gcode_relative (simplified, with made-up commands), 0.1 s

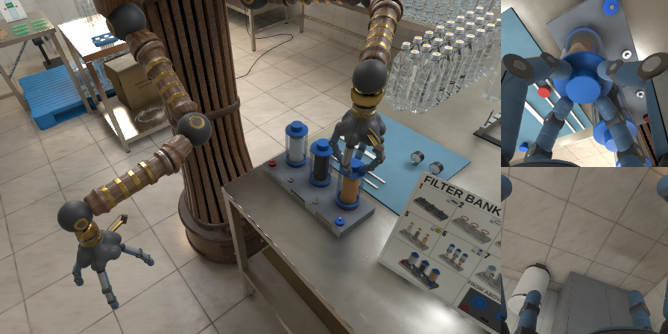R 625 -554 -7, 0 0 -100, 99 -17 0, 195, tips 0 -110 179, 109 0 179, 0 109 179, -109 0 179. L 772 214 221, 0 0 -100, 48 -88 0, 50, tips 0 35 179, 34 0 179, 0 -35 179, -35 0 178. Base. Camera 1322 -325 924, -68 26 -69, 43 90 -8

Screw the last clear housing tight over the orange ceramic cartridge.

T2 G91 G1 X0.0 Y0.0 Z0.0 A0.0 B0.0 C0.0 S47.9
T2 M100 (thumb) 0.0 -2.0 -0.1
